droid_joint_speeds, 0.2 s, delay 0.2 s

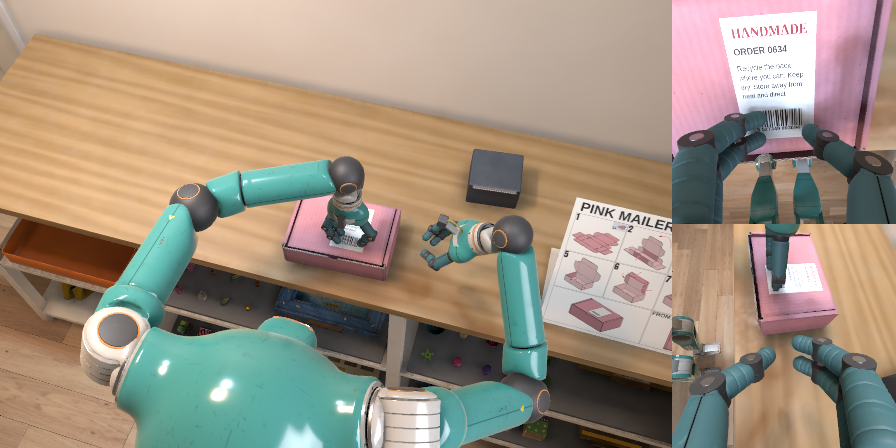R joints 37 42 5 110 81 -99 42, 467 -215 167, 21 63 -75, 98 -14 16, 15, tips 0 -17 146, 12 16 147, -12 16 147. L joints 89 22 -66 74 78 -92 151, 493 -37 91, -1 -1 -100, -14 -99 1, 34, tips 0 26 145, 12 -25 146, -12 -25 147. Torso joints 468. Base. Camera -306 -262 1459, 51 16 -84, 25 -97 -4

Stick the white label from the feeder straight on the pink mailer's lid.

[0.01, 0.01, 0.01, 0.01, 0.01, 0.00, 0.01, 0.88, 0.000, 0.000, 0.000, 0.000, 0.000, 0.000, 0.000, 0.000, 0.000, 0.28, 0.19, 0.05, -0.13, 0.26, -0.14, -0.20, 0.73, 0.000, 0.000, 0.000, 0.000, 0.000, 0.000, 0.000, 0.000, 0.000, -0.003, 0.000, 0.000, 0.00]
